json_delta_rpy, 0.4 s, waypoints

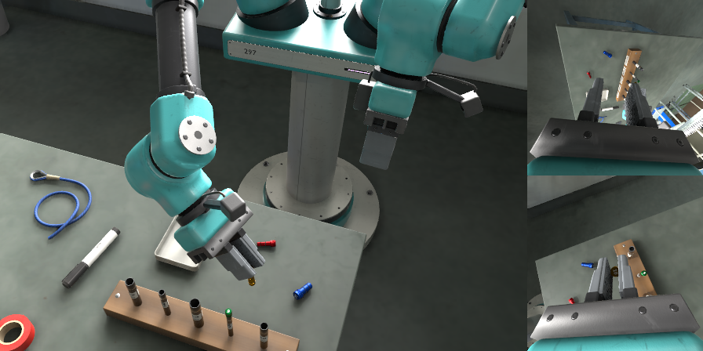R 821 49 164, 28 73 -62, 95 -29 8, 13. L 657 192 276, 41 -5 -91, 91 -6 41, 34. Camera 1173 179 788, -63 -19 -75, -29 96 0

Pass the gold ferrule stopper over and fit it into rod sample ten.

{"right": {"position": {"x": 36.0, "y": 12.2, "z": -13.2}, "rotation": {"roll": -10.7, "pitch": 8.2, "yaw": -8.9}, "grip": 0.00}, "left": {"position": {"x": -1.0, "y": 0.7, "z": 0.1}, "rotation": {"roll": 0.1, "pitch": 0.1, "yaw": 0.0}}}
